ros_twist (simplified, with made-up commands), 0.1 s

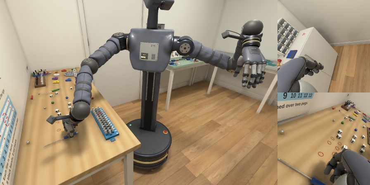R 630 -294 20, 13 -15 -98, -54 -84 6, 12, tips 17 28 106, 17 66 107, 6 43 74, -10 40 66, -21 39 60. L 390 459 320, 0 0 -100, -100 0 0, 96, tips 15 12 123, 21 -106 124, 4 -106 125, -13 -107 122, -28 -104 102. Base. Camera 1032 163 530, -86 -21 -47, -25 97 3

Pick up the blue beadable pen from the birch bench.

right_twist: {linear: {x: 0.004, y: -0.003, z: -0.049}, angular: {x: -0.03, y: -0.04, z: -0.07}}
right_gripper: {position: 0.012}
right_thumb: {thumb_x: 0.000, thumb_y: 0.000, thumb_z: 0.000}
right_index: {index_x: 0.000, index_y: 0.000, index_z: 0.000}
right_middle: {middle_x: 0.000, middle_y: 0.000, middle_z: 0.000}
right_ring: {ring_x: 0.000, ring_y: 0.000, ring_z: 0.000}
right_little: {little_x: 0.000, little_y: 0.000, little_z: 0.000}
left_twist: {linear: {x: 0.000, y: 0.000, z: 0.000}, angular: {x: 0.00, y: 0.00, z: 0.00}}
left_gripper: {position: 0.096}
left_thumb: {thumb_x: 0.000, thumb_y: 0.000, thumb_z: 0.000}
left_index: {index_x: 0.000, index_y: 0.000, index_z: 0.000}
left_middle: {middle_x: 0.000, middle_y: 0.000, middle_z: 0.000}
left_ring: {ring_x: 0.000, ring_y: 0.000, ring_z: 0.000}
left_little: {little_x: 0.000, little_y: 0.000, little_z: 0.000}
cmd_vel: {linear: {x: 0.000, y: 0.000}, angular: {z: 0.00}}
